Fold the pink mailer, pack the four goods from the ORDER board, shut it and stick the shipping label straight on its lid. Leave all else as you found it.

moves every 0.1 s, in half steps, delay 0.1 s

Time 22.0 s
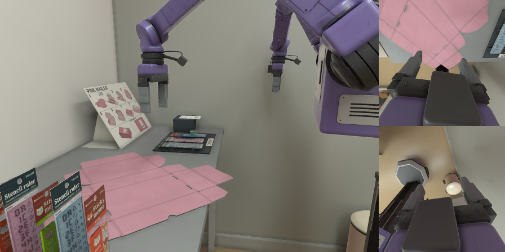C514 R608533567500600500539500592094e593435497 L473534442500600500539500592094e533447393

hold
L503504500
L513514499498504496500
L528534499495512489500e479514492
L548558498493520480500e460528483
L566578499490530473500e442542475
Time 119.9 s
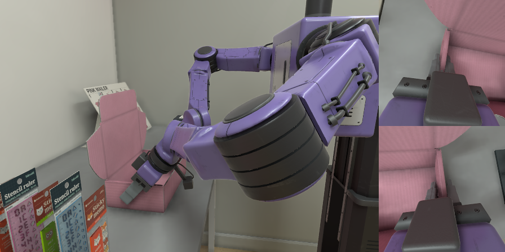C514 R472584460442576530519477596025e516497513 L458583399435575515522499598013e516521314

R491544518
R491544518509504504500e495530486
R491546516
hold
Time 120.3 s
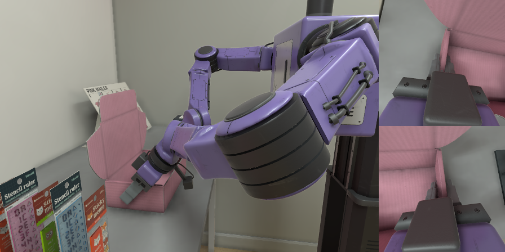C514 R472584460442576529519478596025e516497513 L458583399435575515522499598013e516521314

hold
hold
R491528518
R491512518509504504500
R491502518
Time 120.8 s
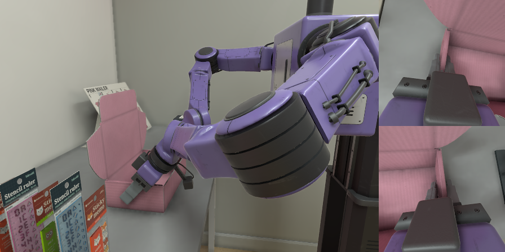C514 R472584460442576529519478596025e516498513 L458583399435575515522500598013e516521314

R491496516508504506500
hold
R491502513
R491514516
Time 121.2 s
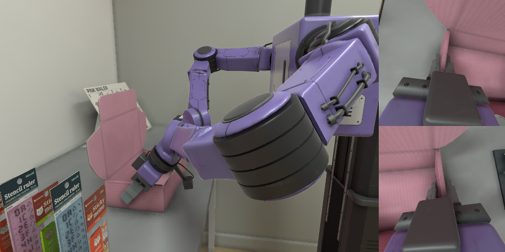C514 R472584460442575531521477595024e516497513 L458583399435575515522499598013e517521314

R491528516
R491536516
R493546517
R492548514e495528489
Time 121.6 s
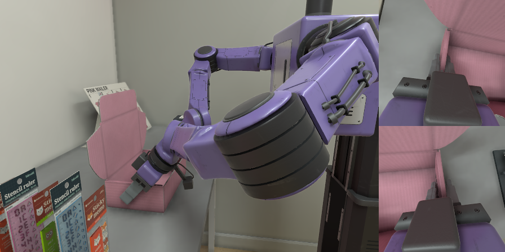C514 R472584460441575531521477595024e516497513 L458583399435575515522499598013e516521314

R492548514e498532493
R492548514503500502500e497530490
R492546514e498522493
Re498522493
